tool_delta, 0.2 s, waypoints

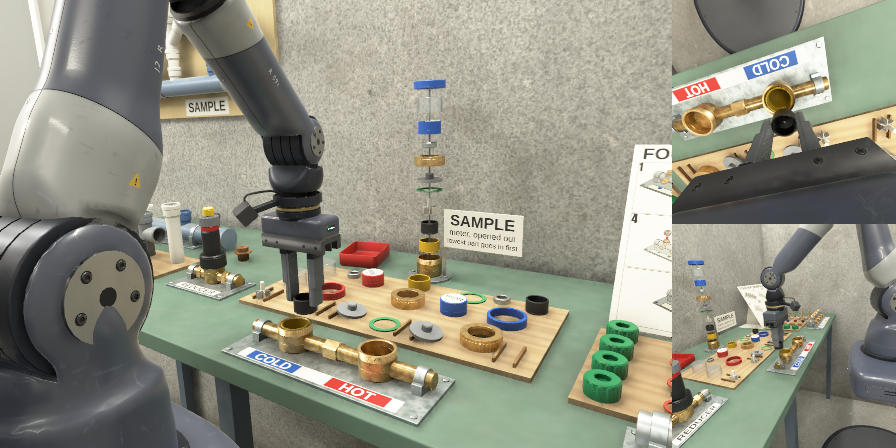R -59 262 670, 0 100 -1, -81 1 59, 34. Base. Camera 340, -1 23 97, 100 4 0

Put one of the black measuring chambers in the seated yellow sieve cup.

R521500499500501500491
